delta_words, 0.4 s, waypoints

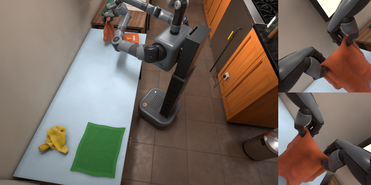R -279 801 1406, -32 95 -2, -89 -30 -33, 3, tips 18 41 121, 25 61 124, 6 61 125, -13 56 121. L -278 798 1284, -32 95 -1, 92 30 -26, 3, tips 18 -43 121, 25 -63 125, 6 -62 125, -14 -58 121. Base. Camera 1841, 2 84 54, 100 -2 0

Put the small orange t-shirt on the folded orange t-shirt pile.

R right 136 down 78 near 2 tipleft 4 close 3t502518492i499485495m500493497r500500500 L right 135 down 77 near 3 tipleft 4 close 3t502482492i499516494m500508497r500501500
